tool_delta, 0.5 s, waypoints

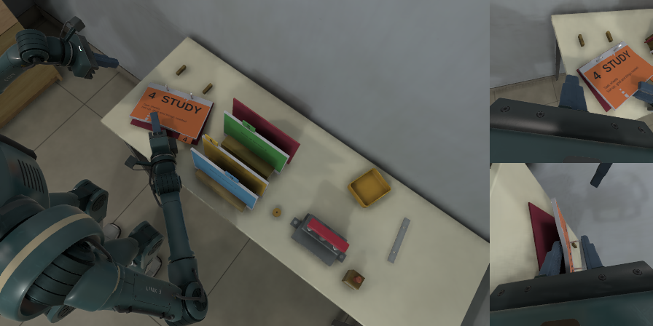R -204 899 439, -26 14 95, 5 -99 16, 34. L -322 832 584, 63 71 32, 46 -1 -89, 0. Base. Camera 1755, 6 94 33, 100 -6 0

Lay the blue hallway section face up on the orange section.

R502485497537499524500 L500500500500500500501 B499500500
